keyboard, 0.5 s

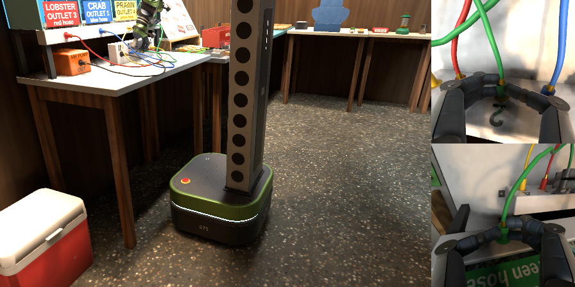R -358 154 1930, -27 95 -13, -27 -20 -94, 5, tips 0 -11 124, 12 11 130, -12 12 130. L -396 268 1722, -15 96 23, -45 14 -88, 5, tips 0 9 123, 12 -12 130, -12 -14 130. Base. Camera 1108, 0 42 91, 100 -1 0

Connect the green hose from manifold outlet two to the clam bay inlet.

R> d3 f1 s1 x5 L> d2 r1 s3 x5 B 1 0 0.0
